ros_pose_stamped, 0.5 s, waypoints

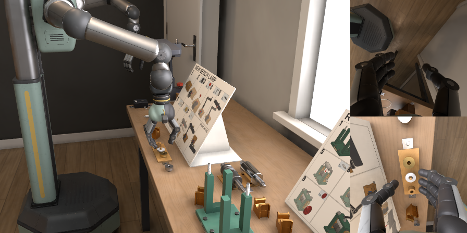R 414 -654 51, 0 1 -100, -100 0 0, 43, tips 0 -31 144, 23 29 146, 0 29 146, -23 30 146. L 432 229 132, 0 1 -100, 86 51 0, 61, tips 0 40 145, 23 -38 146, 0 -38 146, -23 -38 146. Base. Camera 199 -1752 557, 22 91 -35, 97 -23 0
right_pose: {position: {x: 0.4140, y: -0.6540, z: 0.0508}, orientation: {x: -0.706, y: 0.708, z: 0.002, w: 0.005}}
right_gripper: {position: 0.0430}
right_thumb: {thumb_x: 0.0000, thumb_y: -0.0313, thumb_z: 0.1445}
right_index: {index_x: 0.0230, index_y: 0.0295, index_z: 0.1463}
right_middle: {middle_x: 0.0000, middle_y: 0.0295, middle_z: 0.1464}
right_ring: {ring_x: -0.0230, ring_y: 0.0301, ring_z: 0.1462}
left_pose: {position: {x: 0.4319, y: 0.2293, z: 0.1316}, orientation: {x: -0.497, y: -0.868, z: -0.005, w: 0.004}}
left_gripper: {position: 0.0610}
left_thumb: {thumb_x: 0.0000, thumb_y: 0.0403, thumb_z: 0.1448}
left_index: {index_x: 0.0230, index_y: -0.0384, index_z: 0.1464}
left_middle: {middle_x: 0.0000, middle_y: -0.0384, middle_z: 0.1463}
left_ring: {ring_x: -0.0230, ring_y: -0.0385, ring_z: 0.1465}
base: {forward: 0.0000, left: 0.0000, turn_left: 0.000}

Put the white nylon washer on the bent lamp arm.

right_pose: {position: {x: 0.4144, y: -0.6505, z: 0.0231}, orientation: {x: -0.706, y: 0.708, z: 0.003, w: 0.005}}
right_gripper: {position: 0.0213}
right_thumb: {thumb_x: 0.0000, thumb_y: -0.0195, thumb_z: 0.1445}
right_index: {index_x: 0.0230, index_y: 0.0196, index_z: 0.1463}
right_middle: {middle_x: 0.0000, middle_y: 0.0197, middle_z: 0.1464}
right_ring: {ring_x: -0.0230, ring_y: 0.0189, ring_z: 0.1462}
left_pose: {position: {x: 0.4322, y: 0.2294, z: 0.1316}, orientation: {x: -0.497, y: -0.868, z: -0.005, w: 0.004}}
left_gripper: {position: 0.0615}
left_thumb: {thumb_x: 0.0000, thumb_y: 0.0404, thumb_z: 0.1448}
left_index: {index_x: 0.0230, index_y: -0.0386, index_z: 0.1464}
left_middle: {middle_x: 0.0000, middle_y: -0.0387, middle_z: 0.1463}
left_ring: {ring_x: -0.0230, ring_y: -0.0388, ring_z: 0.1465}
